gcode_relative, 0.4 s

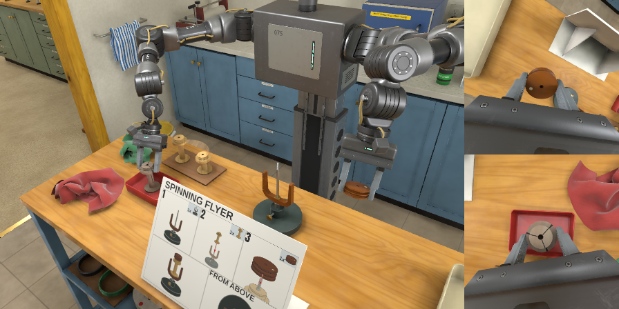R 664 -249 959, 43 14 -89, 31 -95 0, 56. L 592 451 1154, 36 2 -93, 27 -96 8, 55. Camera 1250 666 1736, -61 -54 -58, -63 77 -6

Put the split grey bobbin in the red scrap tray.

T1 G91 G1 X0.3 Y-0.3 Z-1.5 A0.0 B0.0 C0.0 S76.4
T2 G91 G1 X0.0 Y0.0 Z0.0 A0.0 B0.0 C0.0 S44.7
